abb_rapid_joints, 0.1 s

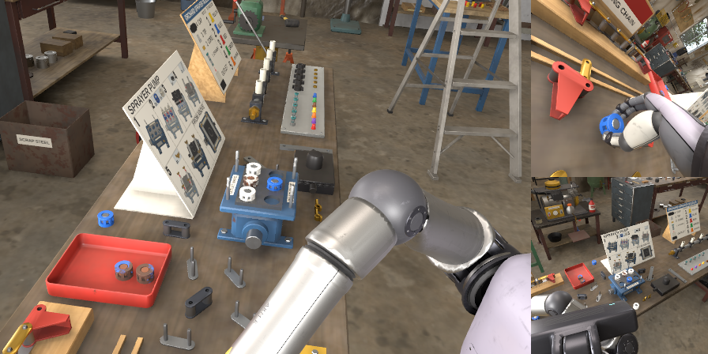R joints 131 -13 22 79 -56 -58 114, 570 -32 31, 0 0 -100, 56 -83 0, 27, tips 13 19 104, 20 58 105, 5 59 105, -8 35 47. Torso joints 698. Base. Camera 560 324 677, -23 -82 -52, -97 22 8
MoveAbsJ [131.1,-13.4,22.4,79.3,-55.7,-58.5,114.0], vmax, fine, tool0;
g_MoveTo 26.9;
Set_thumb [12.7,19.2,104.3];
Set_index [20.2,58.5,105.0];
Set_middle [5.0,58.9,104.8];
Set_ring [-8.1,35.5,47.4];
Set_torso [697.6];
Set_base [0.0,0.0,0.0];

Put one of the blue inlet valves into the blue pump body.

MoveAbsJ [137.5,-11.4,24.6,78.0,-52.1,-63.9,107.5], vmax, fine, tool0;
g_MoveTo 12.4;
Set_thumb [13.8,35.3,100.0];
Set_index [19.1,50.6,103.2];
Set_middle [4.9,50.5,102.1];
Set_ring [-8.1,35.1,47.3];
Set_torso [698.4];
Set_base [-0.1,-0.1,0.0];
